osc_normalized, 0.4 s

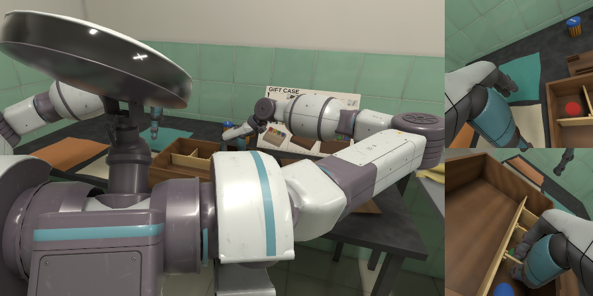R 703 -250 828, 3 3 -100, 40 91 4, 0, tips 22 46 153, 31 66 155, 7 67 155. L 758 39 947, 0 0 -100, -100 0 0, 119, tips 22 14 152, 30 -130 154, 6 -130 154. Base. Camera -237 -115 1334, 90 -9 -43, -9 -100 3

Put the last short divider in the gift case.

[-0.001, -0.001, 0.004, 0.000, 0.000, 0.000, 0.93, -0.002, -0.021, -0.002, -0.001, 0.020, -0.001, 0.000, 0.022, -0.001, 0.000, 0.000, 0.000, 0.000, 0.000, 0.000, -1.00, 0.000, 0.000, 0.000, 0.000, 0.000, 0.000, 0.000, 0.000, 0.000, 0.000, 0.000, 0.000]
